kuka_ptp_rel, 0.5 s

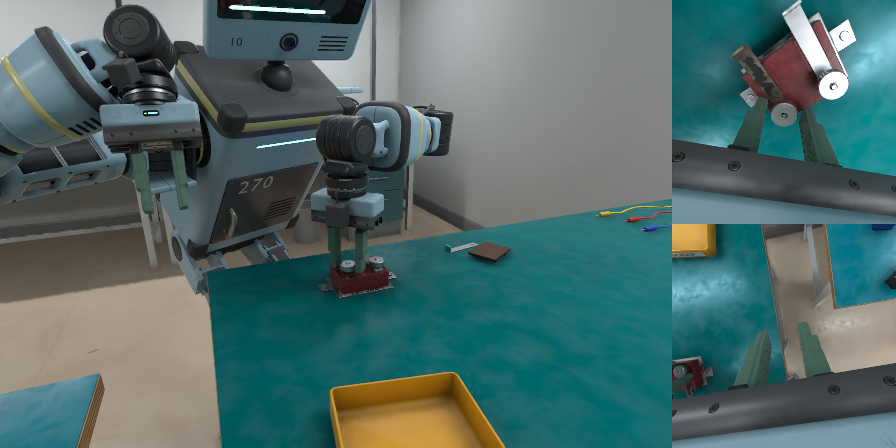R joints 113 74 -39 135 -90 115 76, 409 -369 209, 38 -16 -91, -38 -92 0, 30. L joints 125 -4 -85 81 -92 95 -167, 473 -107 56, 0 0 -100, 95 31 0, 36. Torso joints 256. Base. Camera 913 -550 348, -68 65 -34, 69 72 -2

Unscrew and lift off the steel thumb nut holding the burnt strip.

L: PTP_REL {A1 -0.07, A2 -0.02, A3 0.08, A4 -0.02, A5 -0.14, A6 0.11, A7 11.80}
L: GRIP(16.6)
